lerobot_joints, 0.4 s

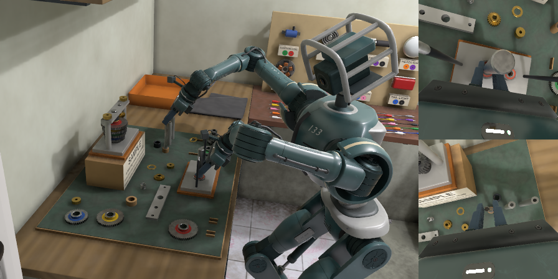R joints 126 60 -123 109 -106 68 67, 537 -332 149, 54 -16 -82, -27 -96 1, 21. L joints 107 -1 -109 105 -115 69 99, 429 -103 61, 55 -15 -82, -28 -96 0, 19. Torso joints 284. Base. Camera 608 1103 825, -15 -87 -46, -99 13 8
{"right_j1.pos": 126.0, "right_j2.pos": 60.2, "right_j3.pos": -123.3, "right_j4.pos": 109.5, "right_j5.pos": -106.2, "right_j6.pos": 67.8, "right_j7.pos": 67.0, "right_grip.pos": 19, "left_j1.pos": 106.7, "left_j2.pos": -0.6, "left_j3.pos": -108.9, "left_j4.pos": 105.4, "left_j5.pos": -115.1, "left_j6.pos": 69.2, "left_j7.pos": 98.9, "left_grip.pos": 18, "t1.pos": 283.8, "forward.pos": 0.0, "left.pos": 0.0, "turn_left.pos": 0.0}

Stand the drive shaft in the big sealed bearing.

{"right_j1.pos": 118.6, "right_j2.pos": 60.6, "right_j3.pos": -123.7, "right_j4.pos": 110.6, "right_j5.pos": -113.7, "right_j6.pos": 63.7, "right_j7.pos": 71.9, "right_grip.pos": 19, "left_j1.pos": 107.1, "left_j2.pos": -0.3, "left_j3.pos": -108.2, "left_j4.pos": 105.9, "left_j5.pos": -113.5, "left_j6.pos": 69.7, "left_j7.pos": 98.2, "left_grip.pos": 31, "t1.pos": 284.9, "forward.pos": -0.1, "left.pos": 0.1, "turn_left.pos": 0.0}
